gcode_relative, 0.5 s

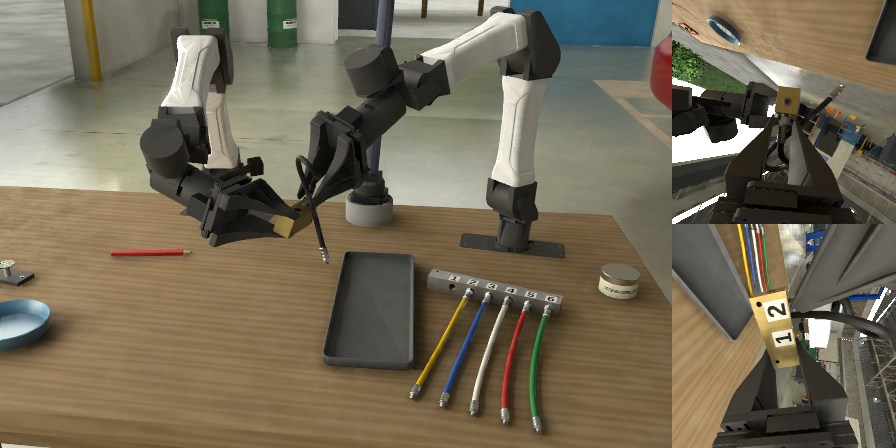R 472 -20 1031, 17 94 -31, -4 32 95, 30. L 417 -4 1052, 75 -49 -44, 40 87 -28, 25. Camera 1331 275 1420, -89 -23 -40, -26 97 1

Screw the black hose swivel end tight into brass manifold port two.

T1 G91 G1 X0.0 Y0.0 Z0.0 A0.0 B0.0 C0.0 S18.9
T2 G91 G1 X-0.4 Y-4.6 Z5.8 A2.9 B11.9 C43.0 S16.2
